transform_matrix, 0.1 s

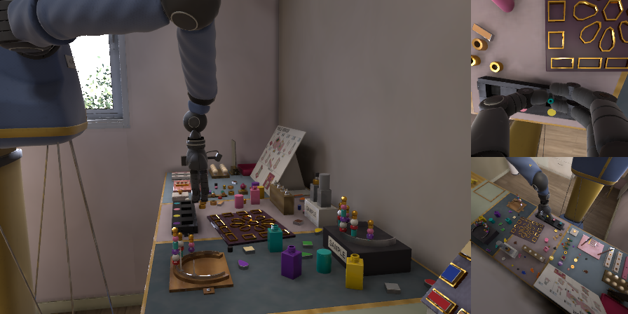R 546 -223 68, 1 3 -100, -1 -100 -3, 2, tips 0 -13 158, 15 10 159, -15 13 160. Camera 384 -1392 393, 24 96 -15, 97 -24 -1
matrix: 1.000 -0.006 0.011 0.546 -0.007 -0.999 0.031 -0.223 0.011 -0.031 -0.999 0.068; gripper: 0.002; thumb: 0.000 -0.013 0.158; index: 0.015 0.010 0.159; middle: -0.015 0.013 0.160

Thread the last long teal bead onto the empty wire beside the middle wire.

matrix: 0.995 -0.102 0.007 0.531 -0.102 -0.995 0.021 -0.274 0.005 -0.022 -1.000 0.083; gripper: 0.000; thumb: 0.000 -0.012 0.158; index: 0.015 0.009 0.159; middle: -0.015 0.011 0.159
